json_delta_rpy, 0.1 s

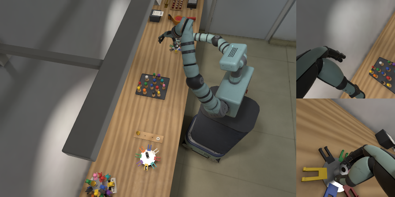R 670 -454 21, 2 9 -100, 98 -22 0, 19, tips 12 20 105, 18 54 106, 3 50 106. L 487 111 641, 0 0 -100, -100 0 0, 81, tips 13 10 103, 18 -89 104, 3 -90 105. Base. Camera 112 891 1498, 29 -40 -87, -86 -51 -6

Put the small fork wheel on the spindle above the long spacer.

{"right": {"grip": 0.03, "thumb": {"thumb_x": 0.0, "thumb_y": 2.8, "thumb_z": -1.9}, "index": {"index_x": 0.0, "index_y": -1.3, "index_z": -1.0}}}
